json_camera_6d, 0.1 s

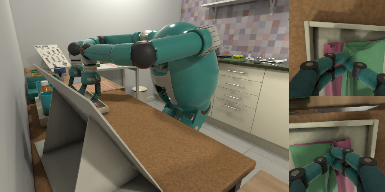R -373 -25 969, -3 95 31, 82 -15 55, 0, tips 0 -13 146, 12 -1 146, -12 -2 145. L -251 26 824, -3 95 32, -82 16 -55, 0, tips 0 21 143, 12 8 143, -12 8 142. Base. Camera 1138, 1 -95 -32
{"right": {"position": [-0.373, -0.025, 0.969], "rotation": [-0.570, -0.271, 0.776, 0.821, -0.150, 0.551], "gripper": 0.000, "thumb": [0.000, -0.013, 0.146], "index": [0.012, -0.001, 0.146], "middle": [-0.012, -0.002, 0.145]}, "left": {"position": [-0.251, 0.026, 0.824], "rotation": [0.574, 0.274, -0.771, -0.818, 0.161, -0.552], "gripper": 0.000, "thumb": [0.000, 0.021, 0.143], "index": [0.012, 0.008, 0.143], "middle": [-0.012, 0.008, 0.142]}, "base": [0.000, 0.000, 0.000]}

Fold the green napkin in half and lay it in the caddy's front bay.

{"right": {"position": [-0.365, -0.020, 0.979], "rotation": [-0.570, -0.267, 0.777, 0.821, -0.170, 0.544], "gripper": 0.000, "thumb": [0.000, 0.008, 0.135], "index": [0.012, -0.014, 0.139], "middle": [-0.012, -0.015, 0.139]}, "left": {"position": [-0.242, 0.032, 0.831], "rotation": [0.574, 0.274, -0.771, -0.819, 0.178, -0.546], "gripper": 0.000, "thumb": [0.000, 0.011, 0.139], "index": [0.012, 0.014, 0.139], "middle": [-0.012, 0.013, 0.139]}, "base": [0.000, 0.000, 0.000]}
